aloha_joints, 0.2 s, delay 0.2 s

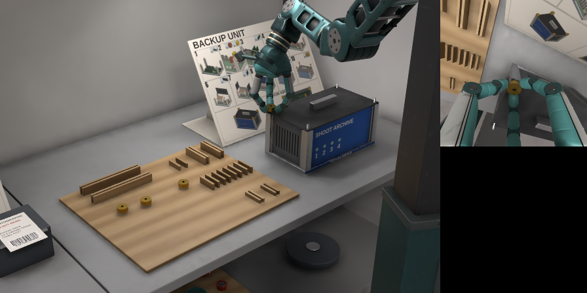R joints -9 35 59 40 -101 83, 539 143 141, 0 0 -100, 36 -93 0, 23, tips 0 -20 151, 18 10 151, -16 9 151. Torso joints 812. Base. Camera -926 557 816, 87 -17 -46, -19 -98 -1
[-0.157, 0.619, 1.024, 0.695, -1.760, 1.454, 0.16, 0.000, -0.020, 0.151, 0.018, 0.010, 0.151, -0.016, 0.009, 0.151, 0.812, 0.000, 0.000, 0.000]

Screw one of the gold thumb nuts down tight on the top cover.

[-0.162, 0.494, 1.250, 0.666, -1.525, 1.898, 0.03, 0.000, -0.006, 0.144, -0.001, -0.001, 0.140, 0.002, -0.001, 0.140, 0.812, 0.000, 0.000, 0.000]
